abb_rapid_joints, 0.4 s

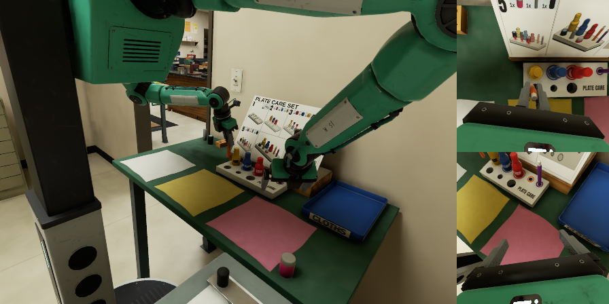R joints 49 83 -107 122 -161 16 -144, 356 -355 145, 40 39 -83, 71 -71 1, 110. L joints 36 20 -71 101 23 -85 60, 512 14 142, 34 -5 -94, -17 -99 -1, 13. Torso joints 908. Base. Camera -232 -664 507, 68 63 -38, 69 -72 6
T_ROB_R: MoveAbsJ [49.1,83.4,-107.1,121.7,-161.0,15.9,-144.2], vmax, fine, tool0;
T_ROB_R: g_MoveTo 110.0;
T_ROB_L: MoveAbsJ [36.1,20.1,-70.8,101.4,22.6,-85.1,60.3], vmax, fine, tool0;
T_ROB_L: g_MoveTo 12.9;
Set_torso [908.4];
Set_base [0.0,0.0,0.0];

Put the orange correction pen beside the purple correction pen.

T_ROB_R: MoveAbsJ [49.2,83.5,-107.1,121.8,-160.9,16.0,-144.4], vmax, fine, tool0;
T_ROB_L: MoveAbsJ [37.2,9.0,-74.6,94.7,20.1,-86.6,62.0], vmax, fine, tool0;
T_ROB_L: g_MoveTo 8.5;
